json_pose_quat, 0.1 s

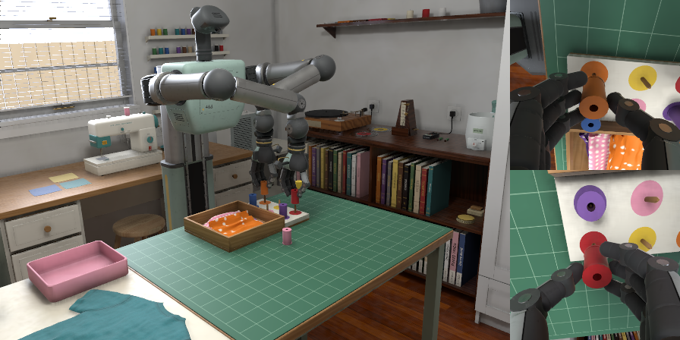R 502 22 105, -6 0 -100, -100 3 6, 25, tips 0 -20 144, 23 14 145, 0 22 147, -23 16 145. L 342 30 104, 0 -1 -100, 100 -2 0, 25, tips 0 22 145, 23 -17 145, 0 -22 147, -23 -16 146. Base. Camera 1536 -1150 624, -70 66 -27, 69 72 -4
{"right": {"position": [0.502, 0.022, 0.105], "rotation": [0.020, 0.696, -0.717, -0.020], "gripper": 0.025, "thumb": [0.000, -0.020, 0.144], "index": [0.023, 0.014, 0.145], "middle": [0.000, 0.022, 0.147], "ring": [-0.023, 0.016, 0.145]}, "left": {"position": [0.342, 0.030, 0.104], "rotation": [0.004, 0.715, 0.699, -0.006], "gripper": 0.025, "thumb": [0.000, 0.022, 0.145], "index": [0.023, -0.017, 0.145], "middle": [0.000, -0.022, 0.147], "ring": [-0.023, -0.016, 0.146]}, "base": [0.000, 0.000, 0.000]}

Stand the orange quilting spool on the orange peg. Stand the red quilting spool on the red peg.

{"right": {"position": [0.502, 0.022, 0.101], "rotation": [0.025, 0.696, -0.717, -0.025], "gripper": 0.010, "thumb": [0.000, -0.015, 0.143], "index": [0.023, 0.015, 0.145], "middle": [0.000, 0.013, 0.144], "ring": [-0.023, 0.016, 0.146]}, "left": {"position": [0.341, 0.031, 0.101], "rotation": [0.003, 0.715, 0.699, -0.008], "gripper": 0.010, "thumb": [0.000, 0.017, 0.144], "middle": [0.000, -0.015, 0.145], "ring": [-0.023, -0.017, 0.146]}}
